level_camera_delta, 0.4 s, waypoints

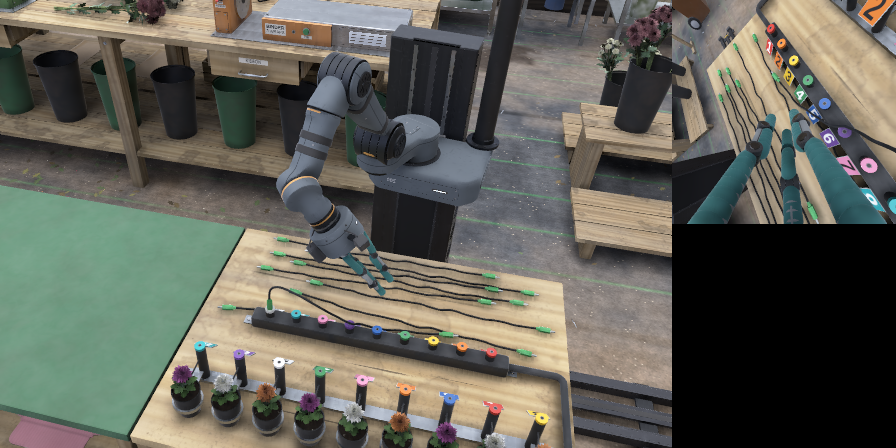R 118 928 936, 60 80 -7, -13 1 -99, 26. Base. Camera 1861, 1 63 78, 100 -2 0

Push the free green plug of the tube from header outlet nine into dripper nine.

R585547472530535467500 B500500500
